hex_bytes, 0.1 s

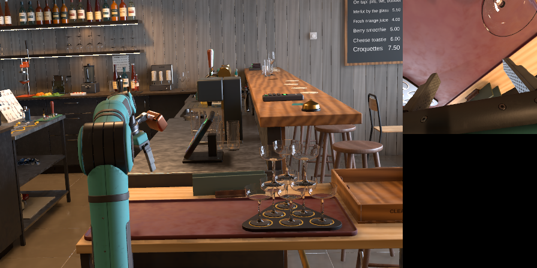R -225 398 1751, 20 95 22, -74 0 67, 106. Camera 599, -1 17 99, 100 4 0

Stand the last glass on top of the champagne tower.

89A8DB82C8057F97E909D
